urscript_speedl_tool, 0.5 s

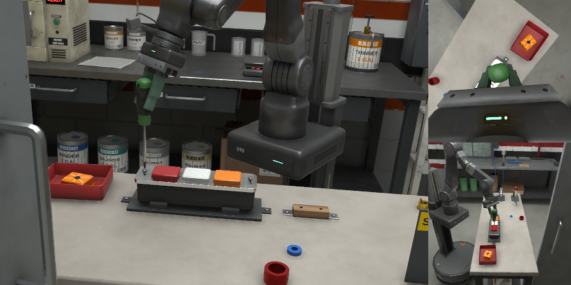R -134 306 1026, -32 92 -23, -59 0 81, 33. Base. Camera 546, 2 36 93, 100 -5 0

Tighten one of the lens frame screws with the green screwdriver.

speedl(in_tool([0.000, 0.003, 0.000, 0.66, 0.00, -1.49]), a=5)
rq_move(202)
set_base([0.000, 0.000, 0.000])
